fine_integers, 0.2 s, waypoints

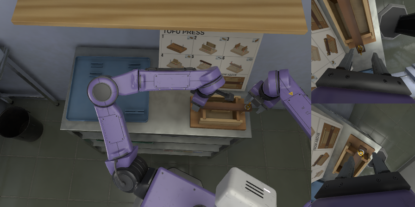R 525 -61 166, 1 0 -100, -40 -92 0, 54. L 436 140 166, 1 0 -100, -100 8 -1, 54. Base. Camera 64 145 1048, 31 16 -94, 44 -90 -1
52523,-6093,16553,-30729,6431,-110,5394,43605,13971,16596,-21269,23037,-68,5395,0,0,0

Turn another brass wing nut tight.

48995,-10233,19924,-30751,6444,25,9286,38241,14205,19871,-21349,23012,-10,8951,0,-1,-11
